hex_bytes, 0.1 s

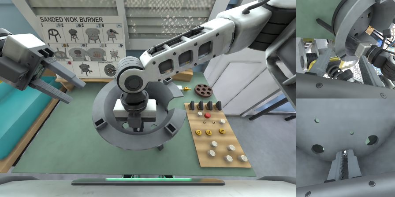R -34 338 130, 0 98 -17, 100 0 -2, 10. L -198 193 173, 65 74 -16, 76 -61 22, 58. Base. Head 0 52. Camera 496, 0 79 62, 100 0 0

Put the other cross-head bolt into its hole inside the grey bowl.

8047FE810800800800ED380080080080080080078B800800800800800
